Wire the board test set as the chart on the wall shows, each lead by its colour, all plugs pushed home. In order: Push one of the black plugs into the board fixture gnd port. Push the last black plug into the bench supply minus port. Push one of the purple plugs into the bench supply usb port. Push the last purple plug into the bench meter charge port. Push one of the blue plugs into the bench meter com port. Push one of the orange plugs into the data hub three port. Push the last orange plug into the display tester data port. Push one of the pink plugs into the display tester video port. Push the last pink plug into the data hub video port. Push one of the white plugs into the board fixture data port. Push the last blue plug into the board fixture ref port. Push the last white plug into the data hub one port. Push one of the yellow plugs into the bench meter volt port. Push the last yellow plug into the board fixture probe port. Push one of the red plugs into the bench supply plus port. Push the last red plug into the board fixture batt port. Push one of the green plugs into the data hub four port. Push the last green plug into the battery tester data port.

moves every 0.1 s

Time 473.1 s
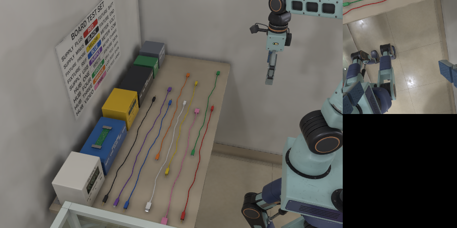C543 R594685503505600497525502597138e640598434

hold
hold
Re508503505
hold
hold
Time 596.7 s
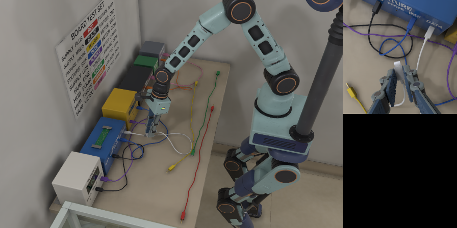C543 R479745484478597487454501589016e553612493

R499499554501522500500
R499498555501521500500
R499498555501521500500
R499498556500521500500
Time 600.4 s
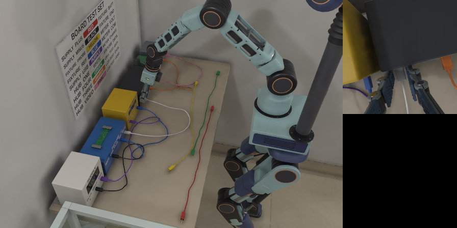C543 R468754550475597506525501597027e538626511

R501498500
R503488500
R508477502500501500500
R520473508500508500500
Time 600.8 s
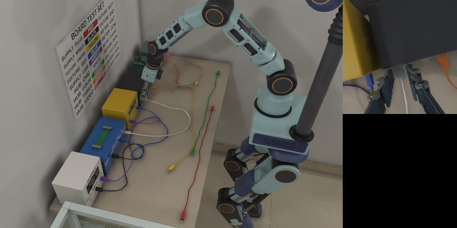C543 R468751550475597506525501597027e541622510

R531475516500516499493
R537483522499522499500
R538492524499525500500
R538497525500527500500
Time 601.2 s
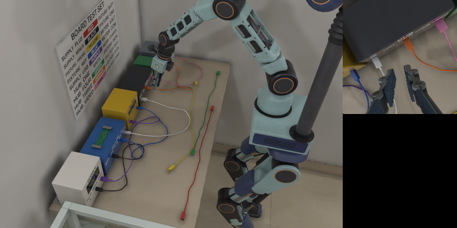C543 R482742558477597511549501587020e548615507

R536498523500528499500
R534500523500528499500
R532502523500527499500
R533503523500528499500
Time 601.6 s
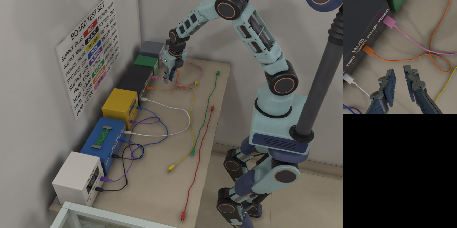C543 R497741568484597519580501560020e549614504

R533504522499528499500
R532505522499527499500e488510496
R533507524500527499500
R534509524500527499500
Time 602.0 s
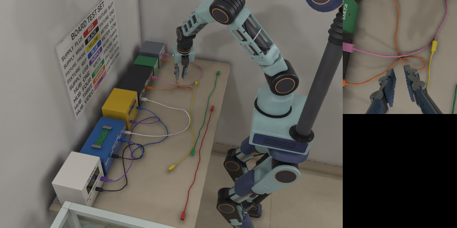C543 R513744579495597523599501517020e545618503

R535509525500526499500
R534509525500524499500
R531509522500520500500
R527507520500516500500
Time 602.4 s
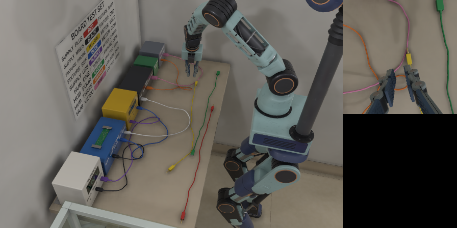C543 R528747590504597523598500481020e540623508

R522505515500511500500
R511503508
R504501502501501499500
hold
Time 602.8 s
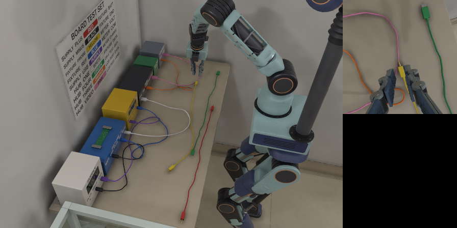C543 R534749594507597522596500471020e539624511

R500500500500500500500
R500500500
R499501500
R499510497500498500500
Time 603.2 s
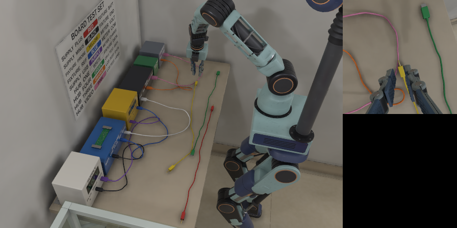C543 R534749594507597522596500471020e539624511

R499520495500497500500
R499525494500496500500
R498526495500496500500
R499521497
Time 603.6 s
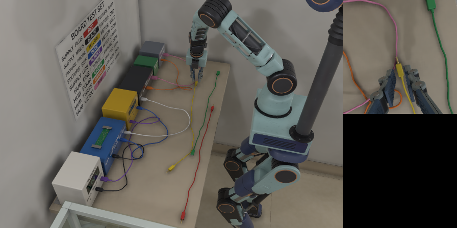C543 R533759592506597523597500476020e537627515

R500515499
R500507500
hold
hold
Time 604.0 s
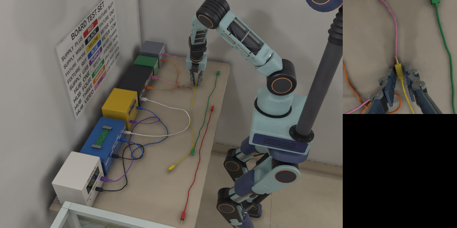C543 R533763591506597523597500477020e536629517

hold
R500500500500500500480
hold
hold
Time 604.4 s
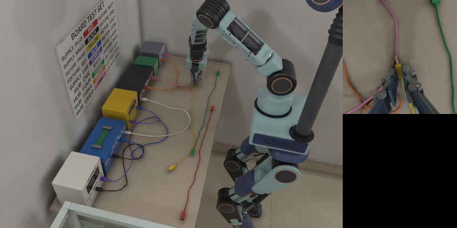C543 R533763591506597523597500477011e536629517

hold
hold
hold
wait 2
R500487500500498500500
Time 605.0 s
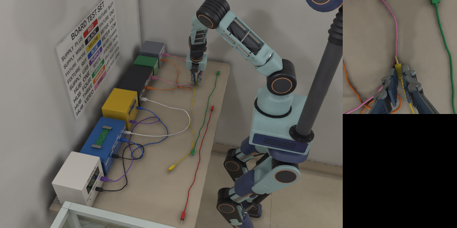C543 R533763591506597523597500477011e536629517

R497473499500496500500
R486466494500491500500
R472467488500485499500e508486474
R460476484501481499500
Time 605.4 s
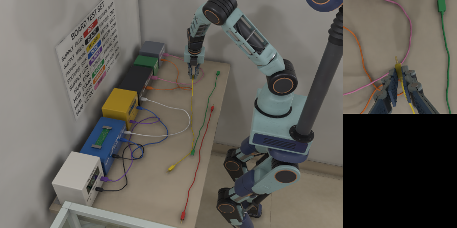C543 R527750589502597523600500491011e541622509

R453487481501478499500
R450495480500476500500
R451497479500476500500
R455498476500475501500
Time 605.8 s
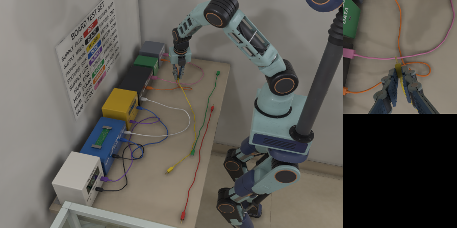C543 R509746581496597524598499521011e541621504

R458498471500474501500
R465497466500474501500
R469497461500474501500
R475498456500475501500
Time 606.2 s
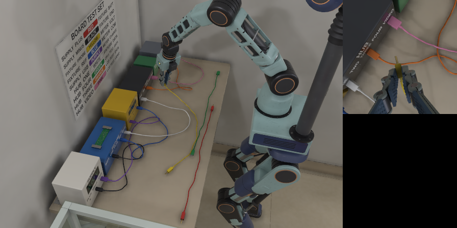C543 R492745568487597521582499557011e544619502

R479498454500475500500
R482498452500475500500e508492491
R481498450499475500500e508493491
R480499448499477500500
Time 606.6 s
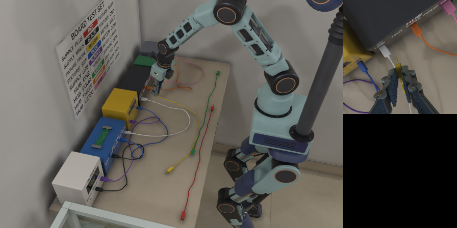C543 R482744545479597513551499586011e547615498

R479500447499479501500
R480504449499482501500
R480510455499486500500
R483520472500493500500
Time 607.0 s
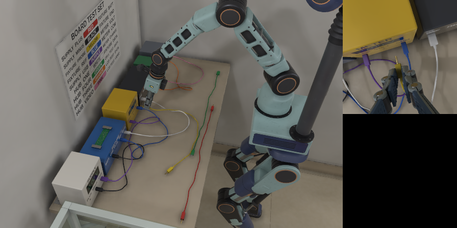C543 R473746523476597506526500596011e547616493

R486527489
R488520500
R488509504
R493502502
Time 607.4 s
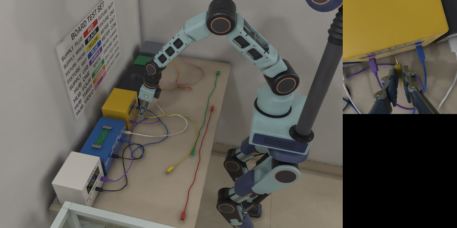C543 R468754521476597506525500597011e540622493

hold
hold
hold
R500500501
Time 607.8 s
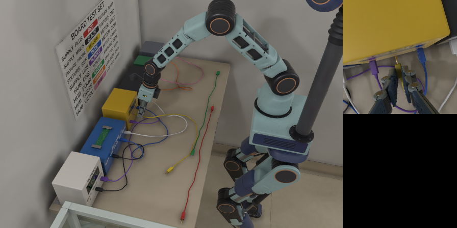C543 R467754521475597506525500597011e540622494

R497500501
R495500502
R494501502
R493500502
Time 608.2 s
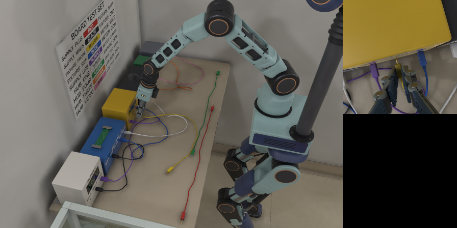C543 R465754522476597506525500597011e539623494

R492500503
R492500503
R494500502
R494500502
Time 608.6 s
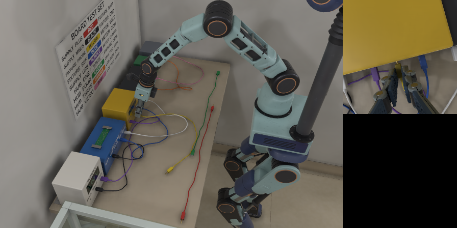C543 R464754522476597506525500597011e538624494

R492500503
R492500503
R491501503
R491501503
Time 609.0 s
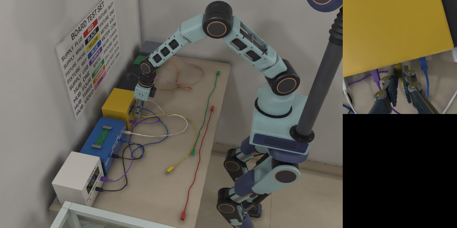C543 R463754522477597506525500597011e537625494

R491501503
R493500502
hold
hold
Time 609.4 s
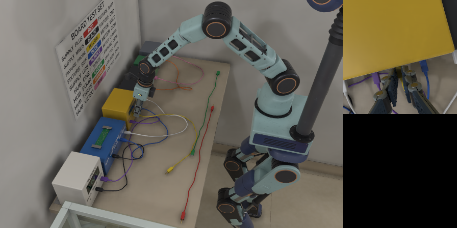C543 R462754522477597506525500597011e537626494

R496501502
R498501501500500502511
hold
hold
